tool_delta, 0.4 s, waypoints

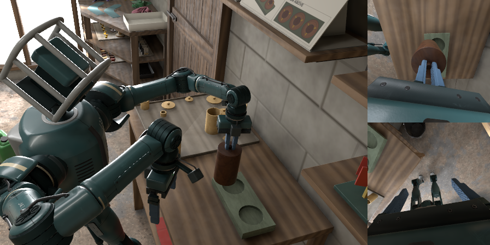R -24 667 588, 0 100 0, -30 0 -95, 110. L 198 775 947, -1 100 0, 100 1 6, 13. Base. Camera 1024, 2 58 81, 100 -4 0

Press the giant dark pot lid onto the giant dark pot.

R500500500 L381568517499500500487 B500500500
